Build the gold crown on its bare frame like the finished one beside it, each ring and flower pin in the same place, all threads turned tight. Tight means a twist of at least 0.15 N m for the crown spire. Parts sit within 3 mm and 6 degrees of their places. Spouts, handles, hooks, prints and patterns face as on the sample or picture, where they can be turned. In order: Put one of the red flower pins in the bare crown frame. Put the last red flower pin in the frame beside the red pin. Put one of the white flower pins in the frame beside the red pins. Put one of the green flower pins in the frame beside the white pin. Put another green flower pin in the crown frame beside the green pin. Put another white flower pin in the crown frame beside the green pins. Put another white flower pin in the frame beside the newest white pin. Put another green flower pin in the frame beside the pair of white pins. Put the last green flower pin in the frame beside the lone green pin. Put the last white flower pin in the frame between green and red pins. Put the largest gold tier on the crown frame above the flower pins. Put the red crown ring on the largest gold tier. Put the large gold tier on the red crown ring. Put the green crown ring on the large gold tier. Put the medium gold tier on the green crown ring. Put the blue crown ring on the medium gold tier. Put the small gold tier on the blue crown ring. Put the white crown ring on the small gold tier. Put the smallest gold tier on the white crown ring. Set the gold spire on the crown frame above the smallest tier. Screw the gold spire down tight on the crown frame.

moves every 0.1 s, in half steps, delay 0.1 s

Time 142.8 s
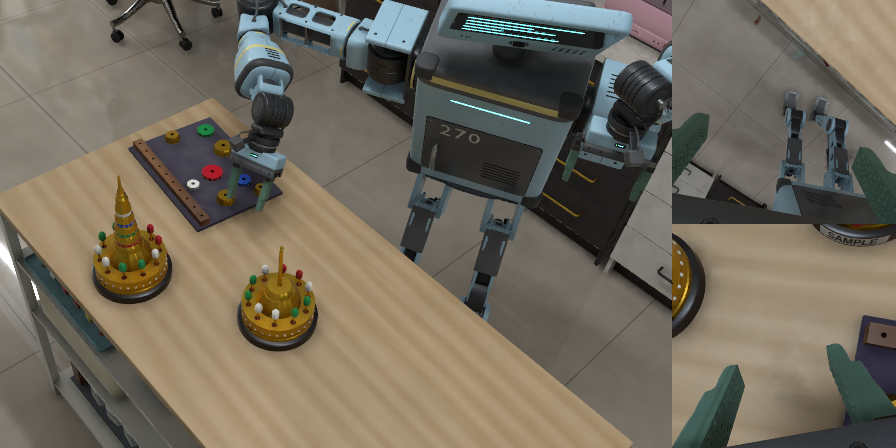C547 R472814560475587456413500550064e476752659 L637737505499600500406500534110e704688541

R456524591502504501500e554480575
R455526593501506498500
R456528591
R455530593500504500500
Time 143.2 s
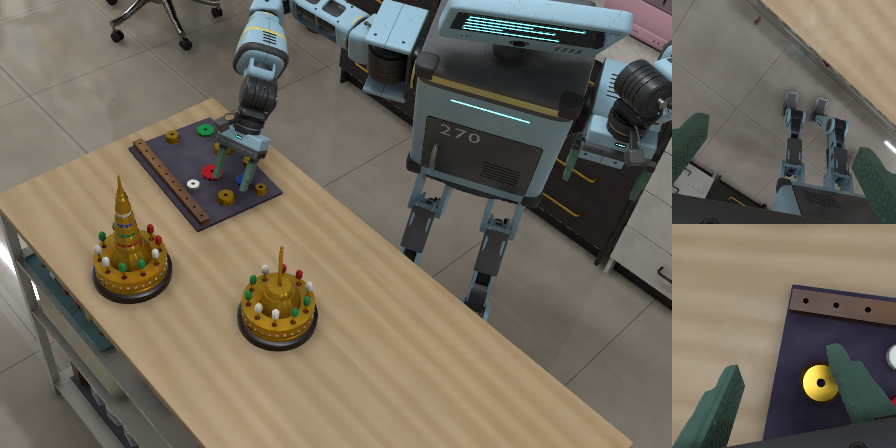C547 R462819581474587458415500552064e487746676 L637736505499600499406500534110e704687542

R457528590500506500500
R460528587500506500500
R468522568e526490519
R478516544
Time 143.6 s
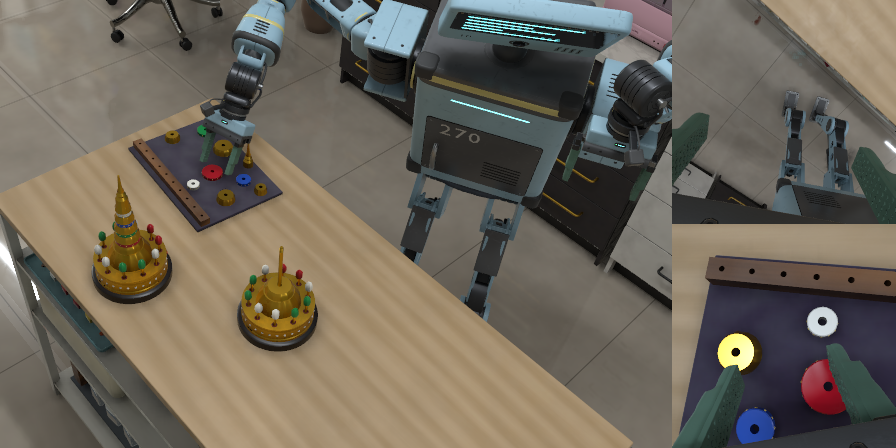C547 R452825600473587459417500555064e496741684 L637736505499600499406500534110e704687542

R489508519
R498502506
R500498500500502500500
hold
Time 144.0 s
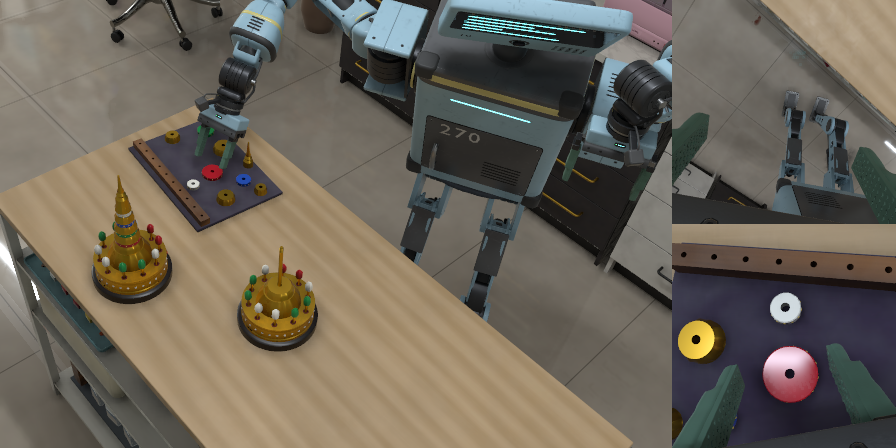C547 R449827606472587459417500556064e498740685 L637736505499600499406500534110e704687542

hold
R501512498
R501524498
R500536500
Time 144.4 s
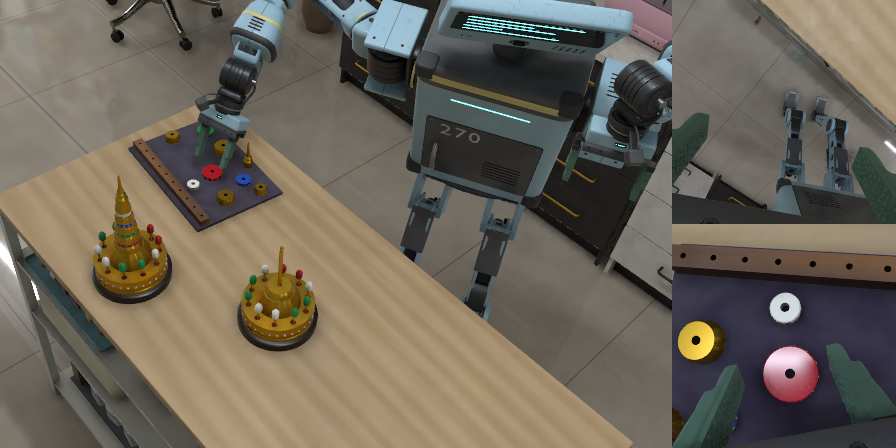C547 R450828606472587459417500556064e498740685 L637736505499600499406500534110e704687542

R500542500
R500534500
R499522502
R500510500
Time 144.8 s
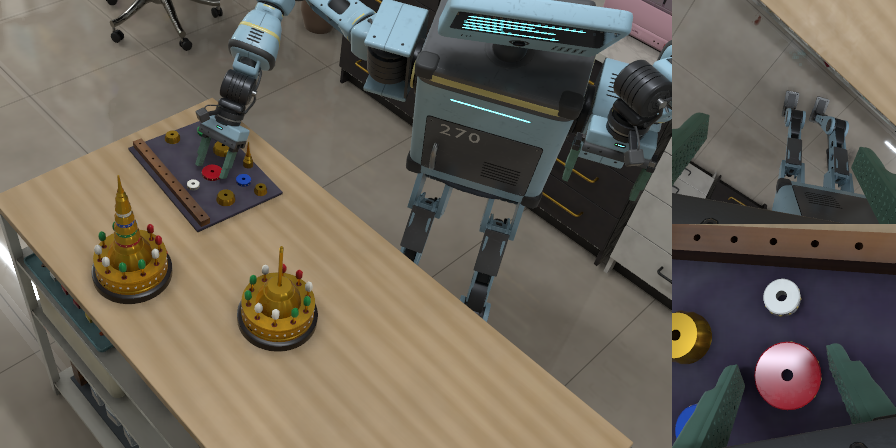C547 R449836606472587459417500556064e495743683 L637736505499600499406500534110e704687542

hold
R500500500
R500500500500500500460
R500500500500500500460
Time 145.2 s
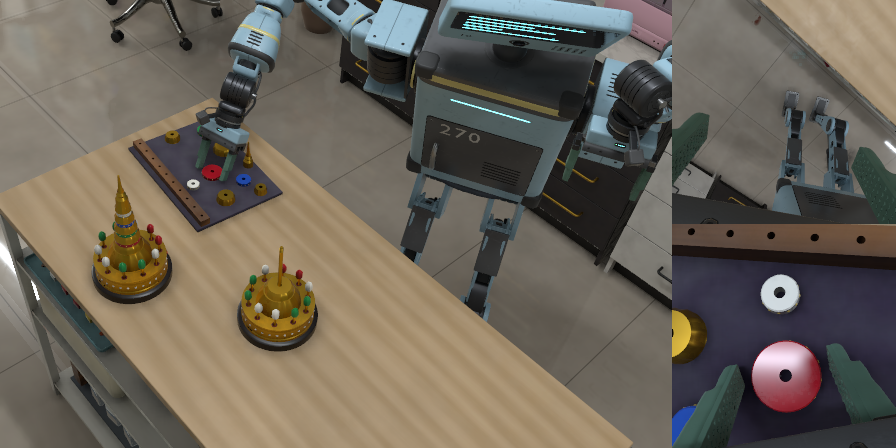C547 R449837606472587459417500556064e495744683 L637736505499600499406500534110e704687542

R500500500500500500460
R500500500500500500490
R500500500500500500490
R500500500500500500490
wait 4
R500482500
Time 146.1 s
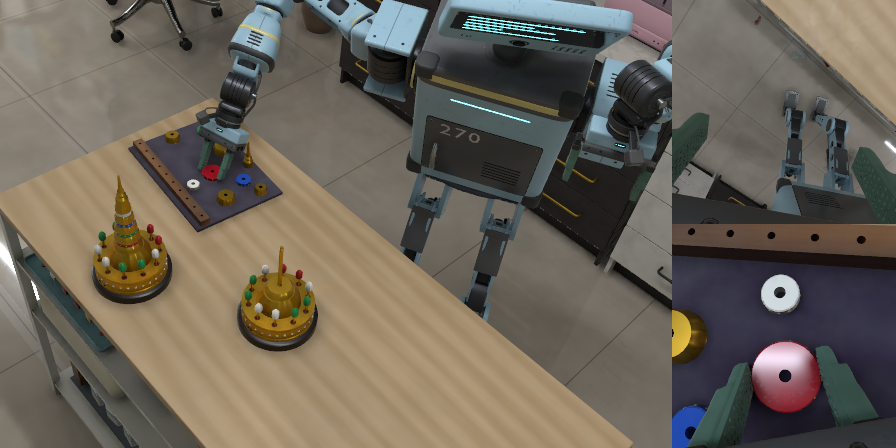C547 R449837606472587459417500556049e495744683 L637736505499600499406500534110e704687542

R501462498
R507436485
R516420469500498500500e518482510
R526424446500496500500e504496501
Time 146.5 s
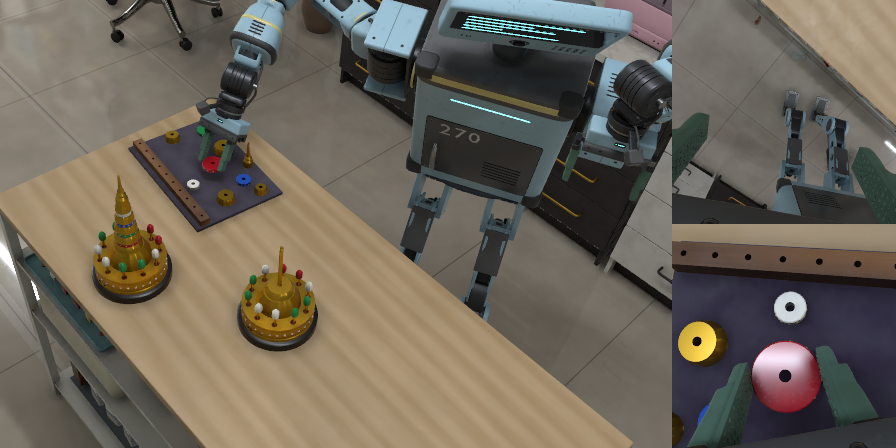C547 R450827604472587459417500556049e497741684 L637736505499600499406500534110e704687542

R533440425499496502500
R537452414499496502500
R540458410499496502500
R542462412497496500500
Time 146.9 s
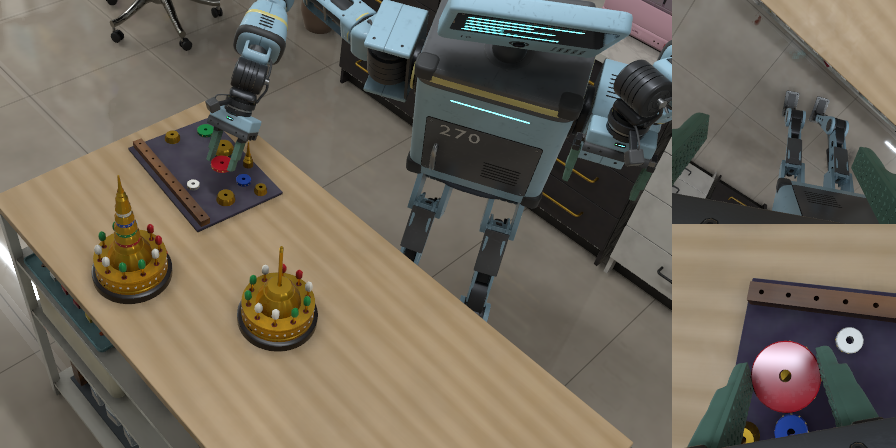C547 R458814588472586458416499554049e494741682 L637736505499600499406500534110e704688542

R543460410497496500500
R541460409499496502500
R541462409499494502500
R541462409
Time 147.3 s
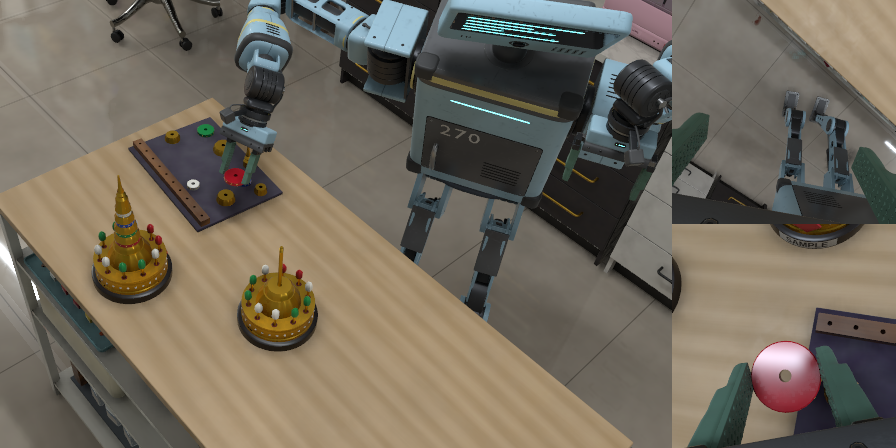C547 R468805568473586456414499551049e483745670 L637736505499600499406500534110e704688542

R543460410500496500500
R542460412499496502500
R540460410497494500500
R541460409497494500500
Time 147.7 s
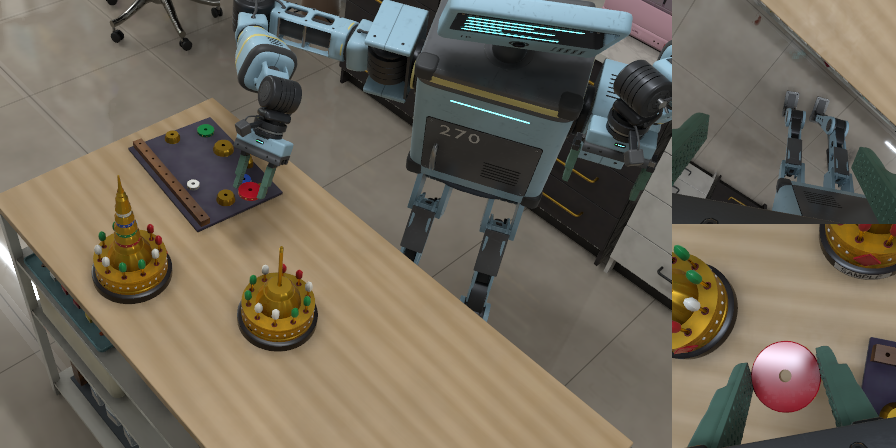C547 R477797548474585454412499548049e472751651 L637736505499600499406500534110e704688542

R543460410499496502500e476516384
R543460410499496502500e485508382
R543460410499496502500e493502386
R542464412499496502500
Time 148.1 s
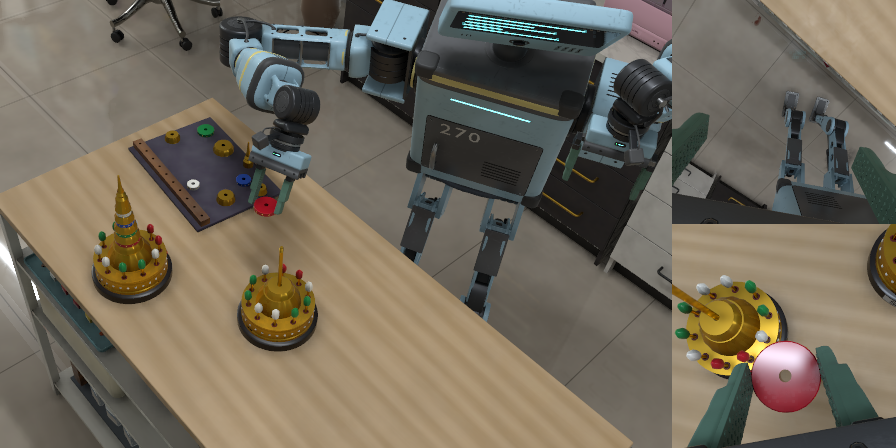C547 R486788529476584452411500545049e467755626 L637736505499600499406500534110e704687542

R540460410496496502500
R531466408497496500500
R522478410499496502500
R507492430
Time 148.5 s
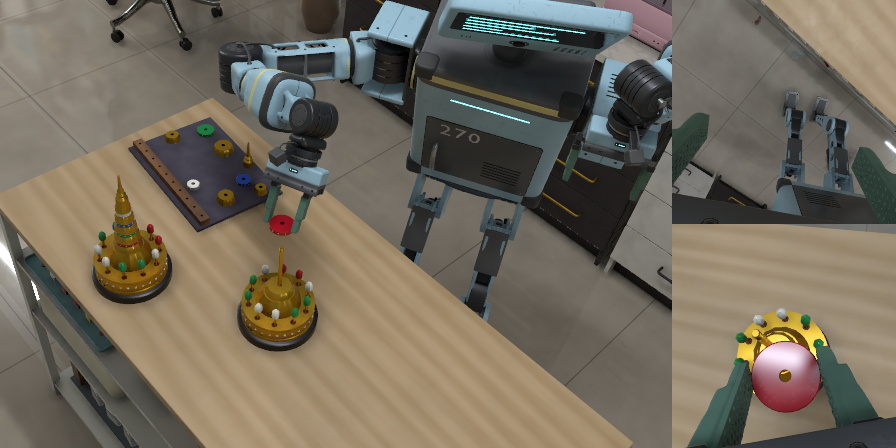C547 R494780509477584451409500543049e469755602 L637736505499600499406500534110e704687542

R494502455
R491504479
hold
hold
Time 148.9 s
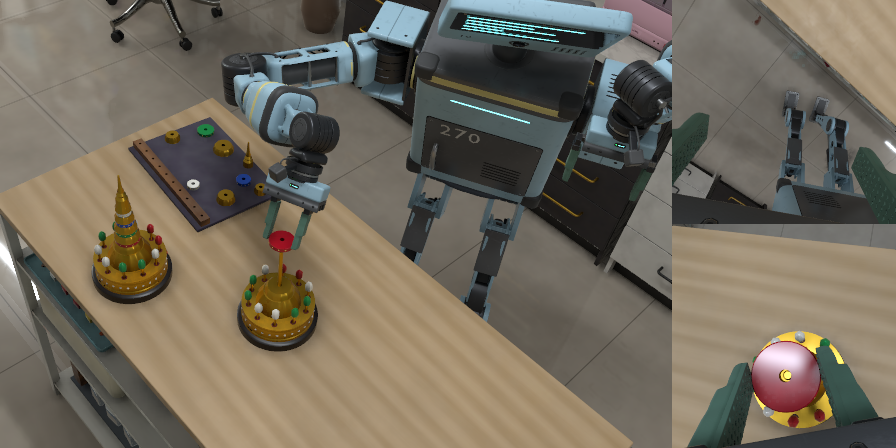C547 R494780500476584450409499542049e472755592 L637736505499600499406500534110e704688542

hold
R500506500
R500514500498500499500
R500520500
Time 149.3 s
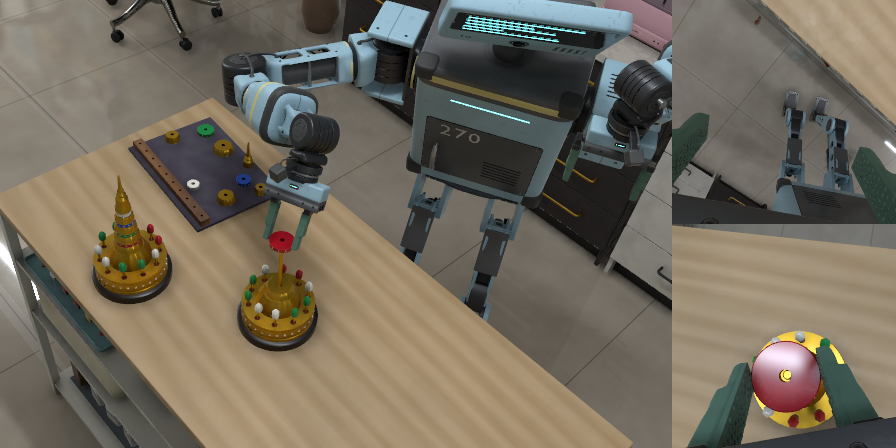C547 R494781500477583450409500542049e471755592 L637736505499600499406500534110e704688542

R500520500
R500512500
hold
hold
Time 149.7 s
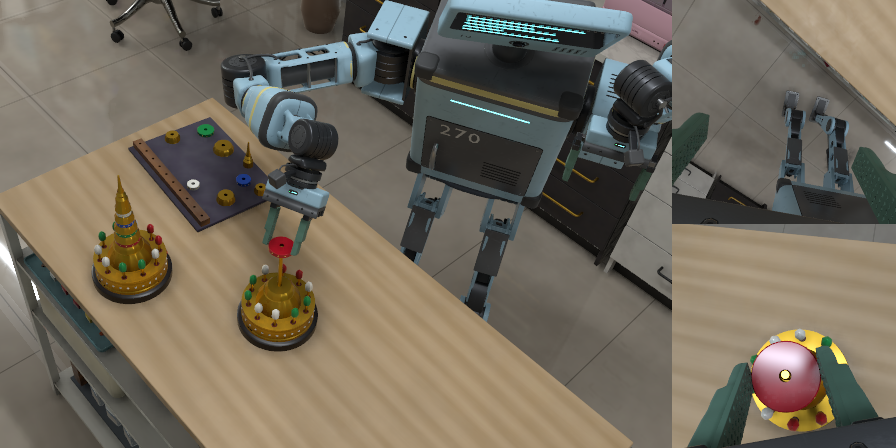C547 R494785500477583450409500542049e471757593 L637736505499600499406500534110e704688542

R502506501
R502512501
R502516501
R500518503
R499530502507500498500
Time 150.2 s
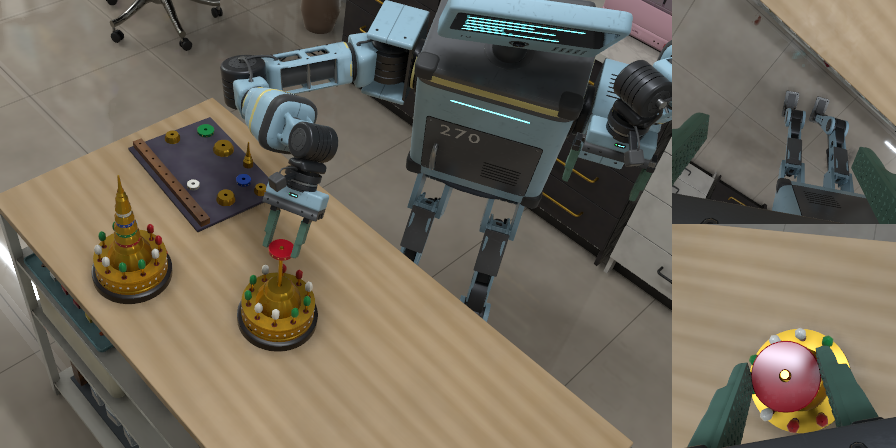C547 R494787500477583449409500542049e471758594 L637736505499600499406500534110e704688542

R500546500512500495500e504506493
R500562500
R500570500
R499574502
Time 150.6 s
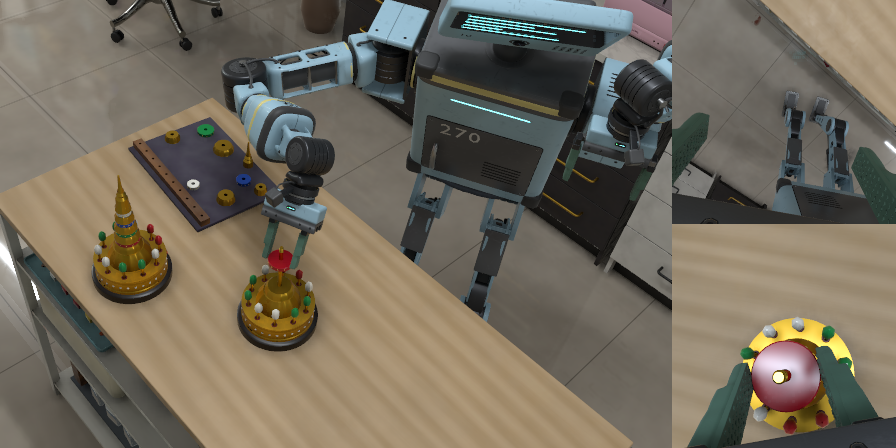C547 R494796500479586454409500542049e472760593 L637736505499600499406500534110e704687542

R500566500500500500500
R500550500
R500532500
R500514500
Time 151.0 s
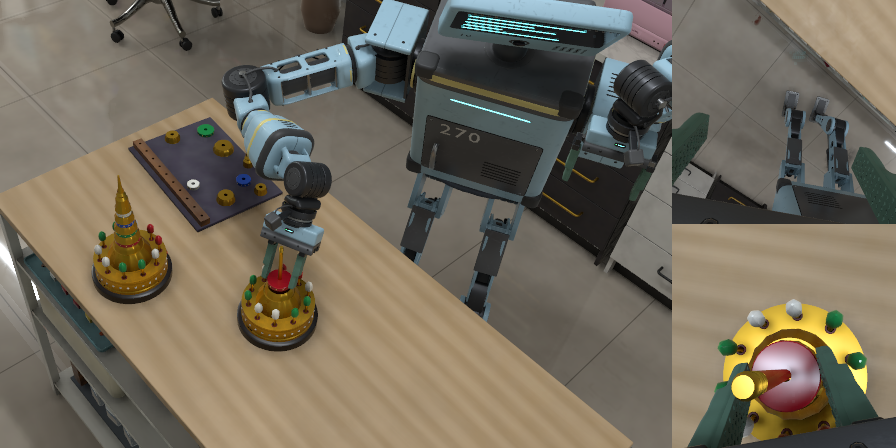C547 R494810500479586454409500542049e472766594 L637736505499600499406500534110e704687542

hold
hold
R500502500500500500512
hold
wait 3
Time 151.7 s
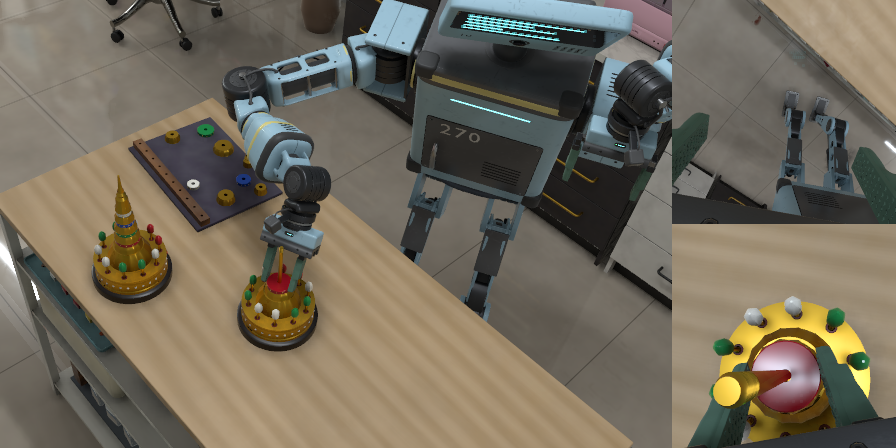C547 R494812500479586454409500542049e472767594 L637736505499600499406500534110e704687542

hold
hold
hold
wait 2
R503486508
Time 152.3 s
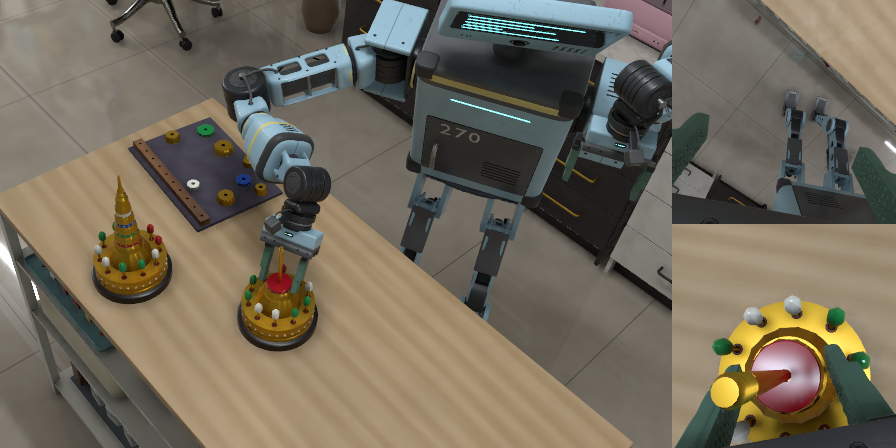C547 R494812500479586454409500542061e472767594 L637736505499600499406500534110e704687542

R504472520
R492472546500494500500
R477484573501488498505
R463498586501486498500
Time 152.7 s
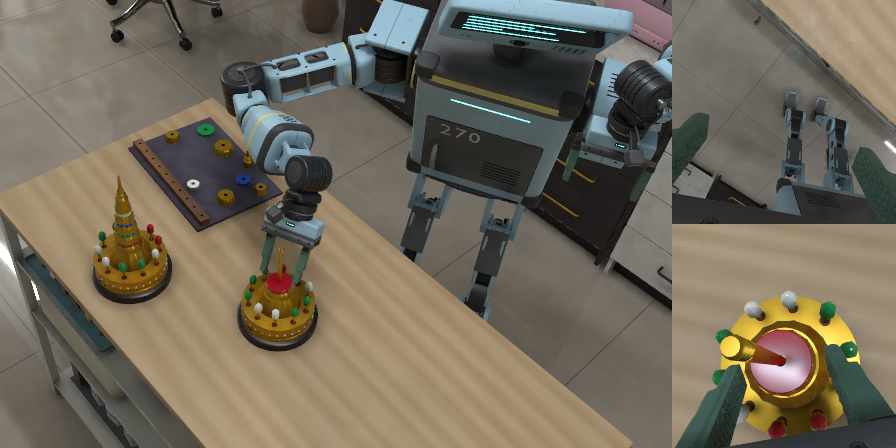C547 R494808505479586454408500540061e470765599 L637736505499600499406500534110e704687542

R456510588500484500500
R454518587500482500500
R453518589500482500500
R451516587500484500500
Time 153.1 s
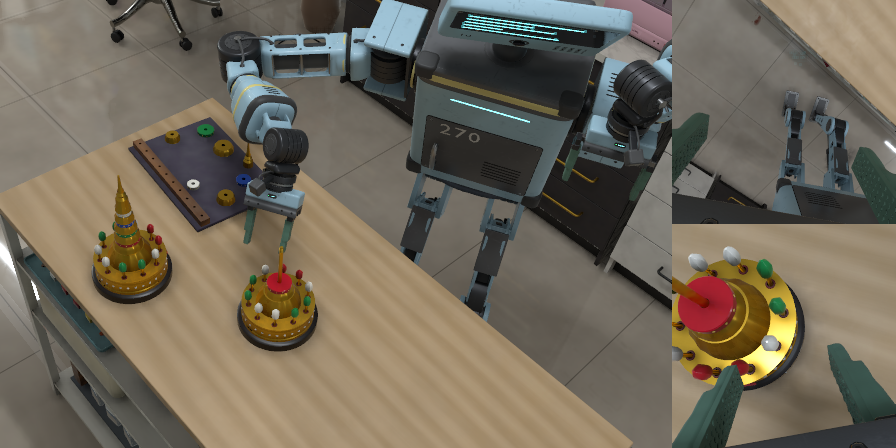C547 R484809524485586452404500529066e467761623 L637736505499600499406500534110e704687542

R453518589501484498500
R453518589501484498500
R453516586500484500500e528468590
R451516587500482500500
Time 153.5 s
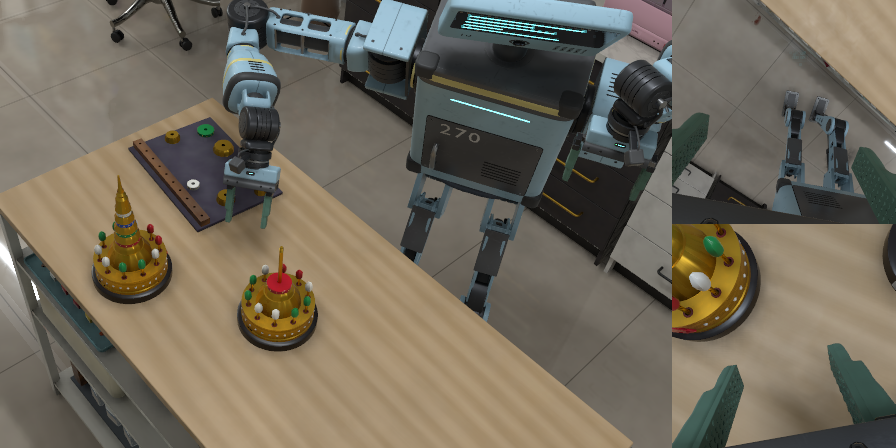C547 R474813544492587451401500517066e470753646 L637736505499600499406500534110e704687542

R453516589500482500500
R453520591500484500500
R453518591500484500500
R459518591502482501500
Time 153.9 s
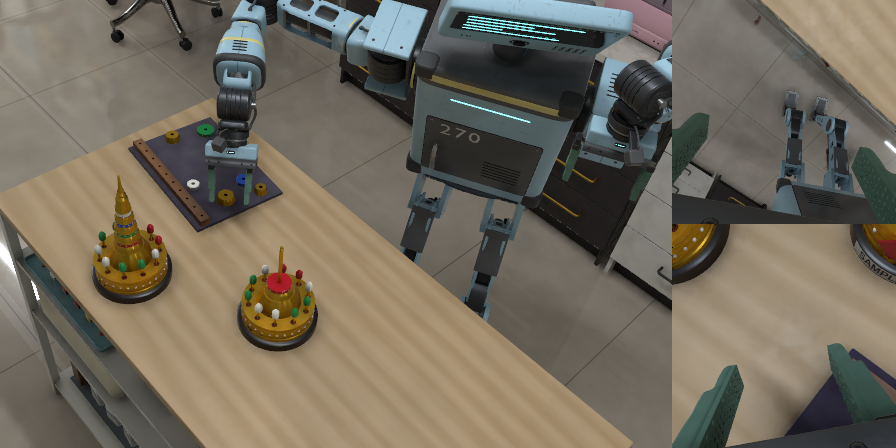C547 R463816563498586450400500504066e478746663 L637736505499600499406500534110e704687542

R464518593502480501500e538492551
R472516597500482500500e539500550
R481516599500482500500e540502548
R489516599502482501500e543504548
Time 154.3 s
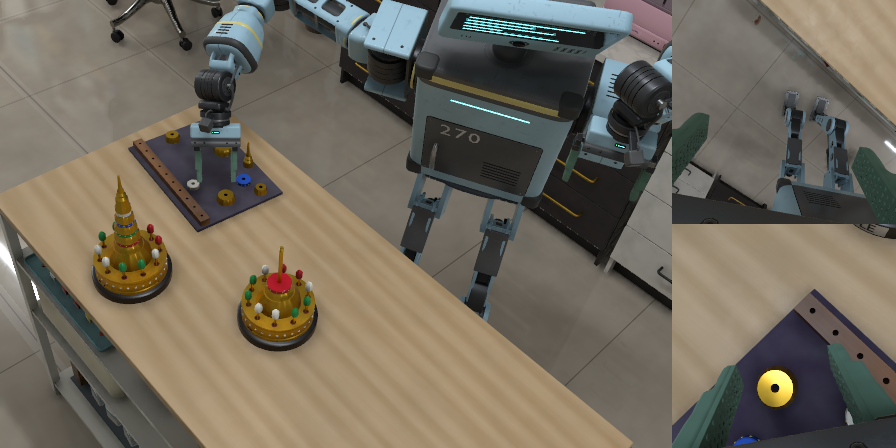C547 R455820584505587450400500491066e486744674 L637736505499600500406500534110e704687541

R496518602502480501500
R503518600500480500500
R506518603500482500500
R510516601500484500500e545510536
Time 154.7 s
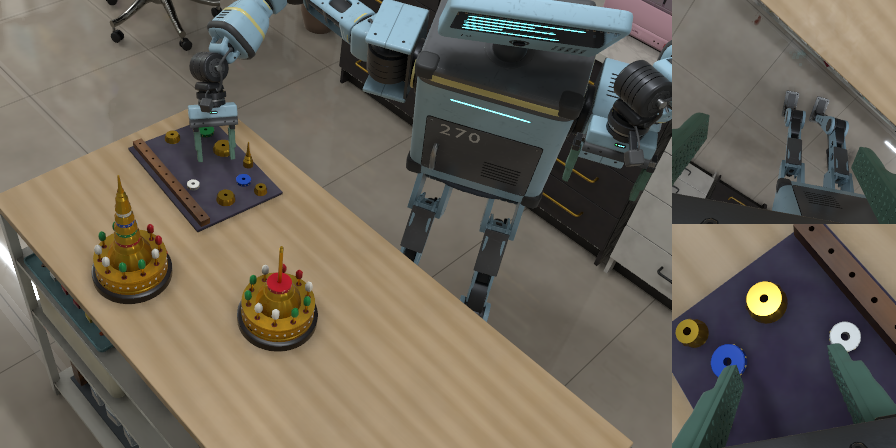C547 R454824606512587451403500477066e496745684 L637736505499600500406500534110e704687542

R510514596502484501500e542512531
R508512573502486501500
R505508546500492500500
R502504523
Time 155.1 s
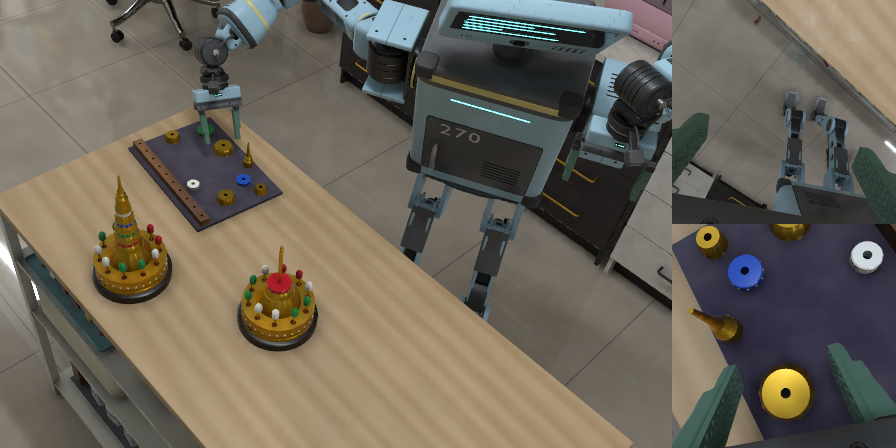C547 R456827627517587453406500466066e505747691 L637736505499600500406500534110e704687541

hold
hold
R498510499
R498522499
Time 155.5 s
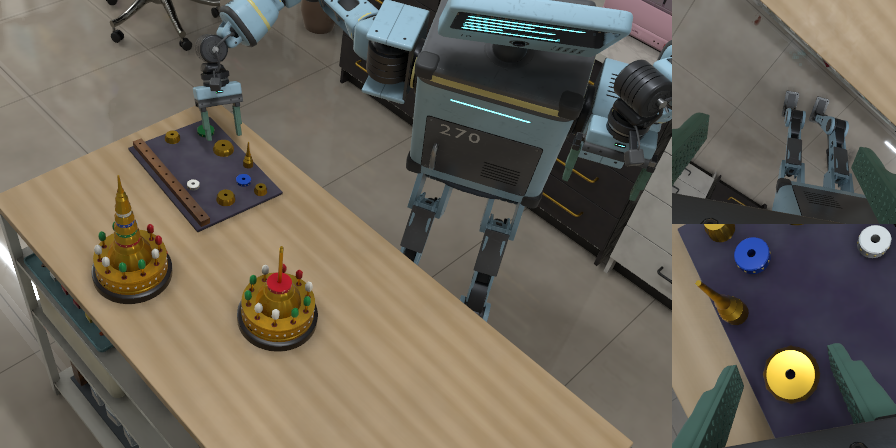C547 R456827629517586453406500465066e506747692 L637736505499600499406500534110e704687542

R498534499501498498500
R498540499
R500534500
R499522502
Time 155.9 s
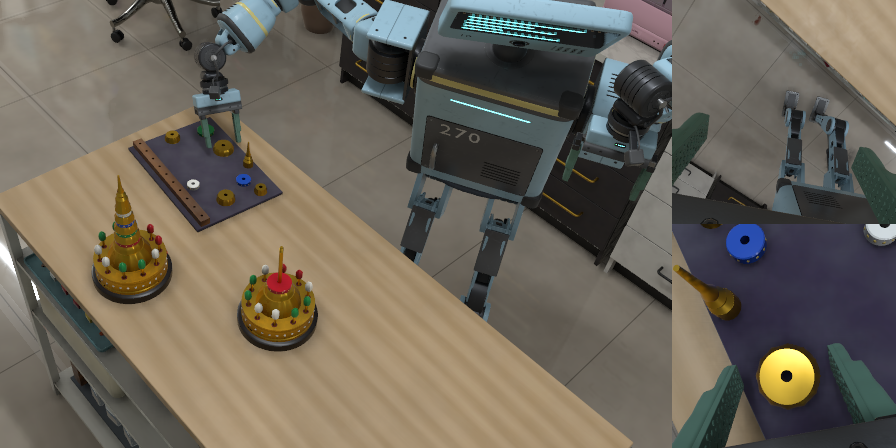C547 R456834629519587454407501464066e503750690 L637736505499600499406500534110e704687542

R500510500
hold
hold
R500500500502500501460
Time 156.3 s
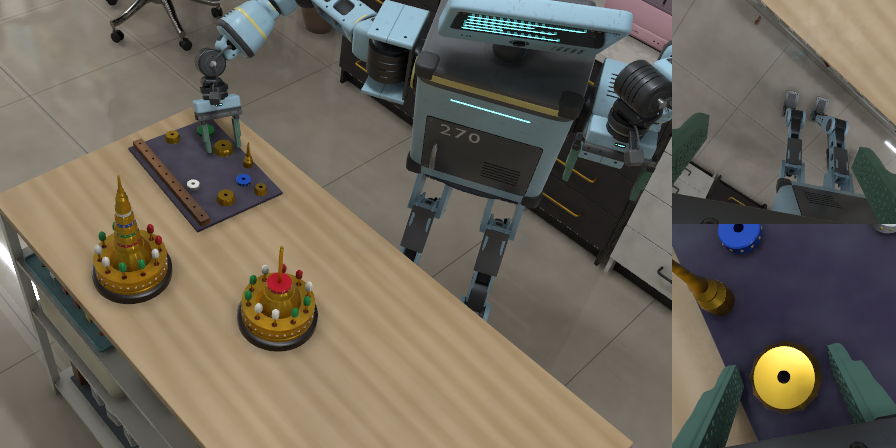C547 R456837629518587454407501464066e502751689 L637736505499600499406500534110e704687542

R500500500500500500460
R500500500500500500460
R500500500500500500460
R500500500500500500490
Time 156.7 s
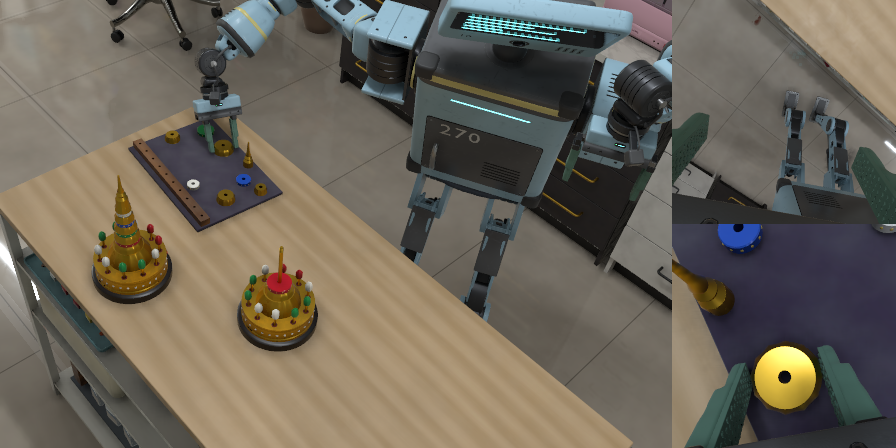C547 R456837629518587454407500464051e502751690 L637736505499600499406500534110e704687542

R500500500500500500490
R500500500500500500490
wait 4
R498482499
R499462492500502500500e510490506
R499448462500508500500
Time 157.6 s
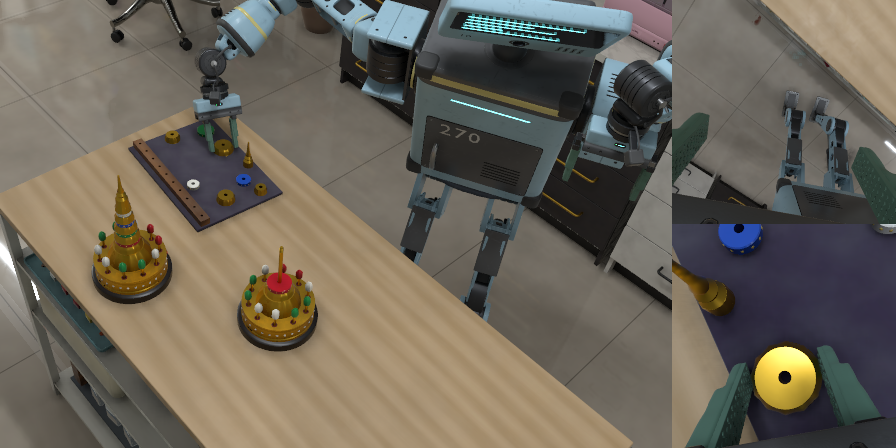C547 R456836629518587454407500464051e503750690 L637736505499600499406500534110e704687542

R496446428498512499500
R493452404498514499500
R492458396498518499500
R493460394497518500500e462488467
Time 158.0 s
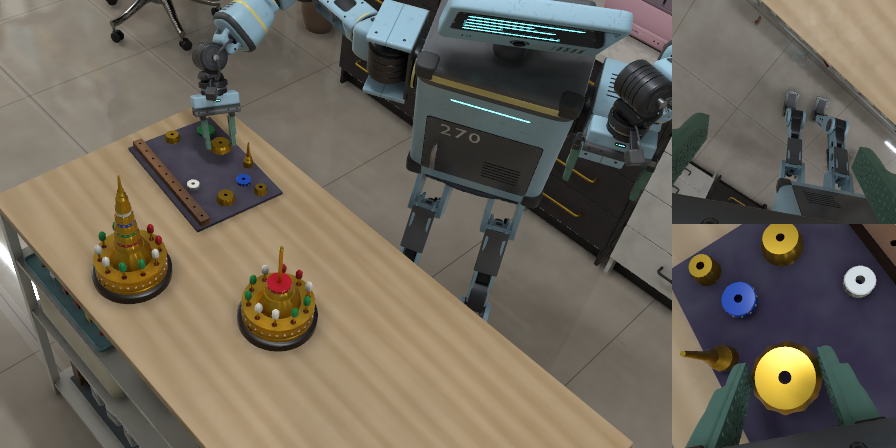C547 R455825615515587452404501471051e500745687 L637736505499600499406500534110e704687542

R496460397497518500500e464492469
R504460398499518502500e462490462
R511458396500518500500e460490458
R519460398498518499500
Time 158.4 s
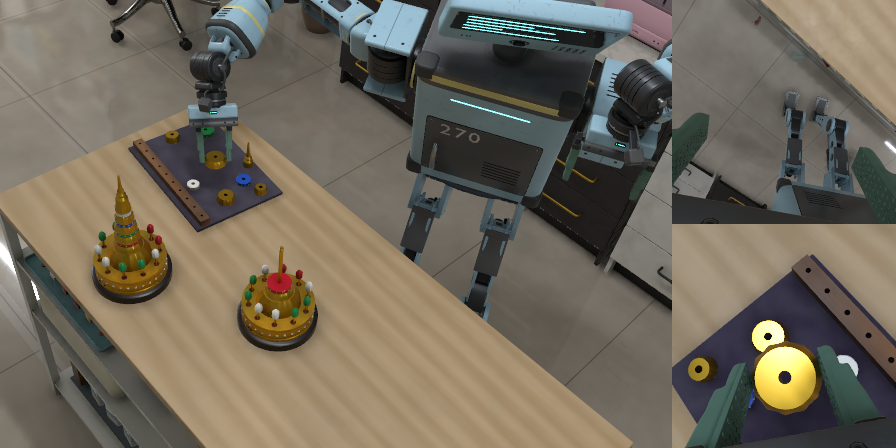C547 R455816592507586450401500485051e491743679 L637736505499600499406500534110e704687542

R527458402497520500500
R536460407498520499500
R541458406498518499500
R547458409498518499500
